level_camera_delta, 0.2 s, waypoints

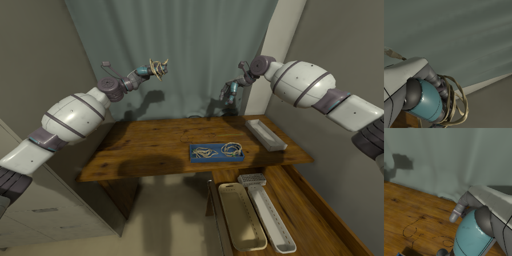R 186 308 700, -41 90 -15, -17 9 98, 39, tips 22 17 146, 22 98 147, 8 54 93. L -138 123 663, 98 -21 -3, -3 1 -100, 0, tips 22 -53 153, 31 -65 156, 6 -57 153. Base. Head 0 36. Camera 751, 0 58 81, 100 0 0

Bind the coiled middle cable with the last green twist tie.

R550520508505502485495t501505491i501496492m500500500 L515503506500499499501t501487495i498514495m499500499 B500500500
